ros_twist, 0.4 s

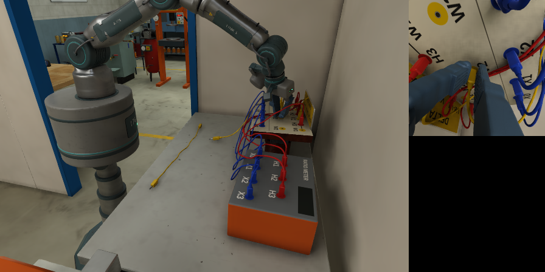R 756 -154 170, 25 28 -92, -66 75 5, 11. Base. Camera 503 -1032 532, -2 89 -46, 100 1 -2

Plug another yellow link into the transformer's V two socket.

twist: {linear: {x: 0.000, y: -0.001, z: 0.006}, angular: {x: 0.00, y: 0.00, z: 0.00}}
gripper: {position: 0.026}
cmd_vel: {linear: {x: 0.000, y: 0.000}, angular: {z: 0.000}}
